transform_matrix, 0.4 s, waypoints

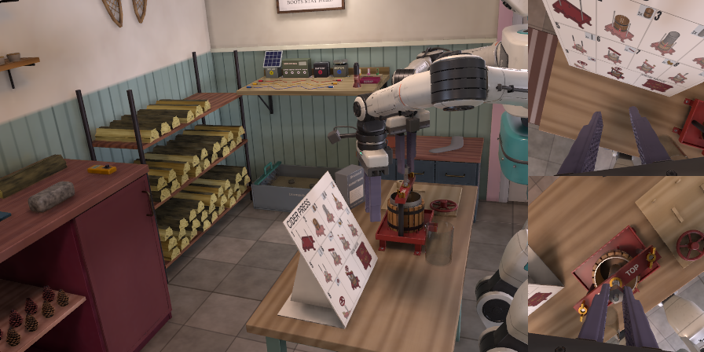R 379 -86 874, -1 0 -100, -79 -61 0, 20. L 430 241 886, 0 0 -100, 34 -94 0, 41. Base. Camera 266 1380 1445, 33 -87 -36, -94 -32 -9
right matrix: 0.609 -0.793 -0.005 0.379 -0.793 -0.609 0.000 -0.086 -0.003 0.004 -1.000 0.874; gripper: 0.020
left matrix: 0.940 0.341 0.001 0.430 0.341 -0.940 -0.001 0.241 0.001 0.002 -1.000 0.886; gripper: 0.041
base: 0.000 0.000 0.000

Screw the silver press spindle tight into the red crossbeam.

right matrix: -0.196 -0.981 -0.003 0.379 -0.981 0.196 0.002 -0.086 -0.001 0.004 -1.000 0.872; gripper: 0.016
left matrix: 0.940 0.341 0.001 0.430 0.341 -0.940 -0.001 0.241 0.000 0.002 -1.000 0.886
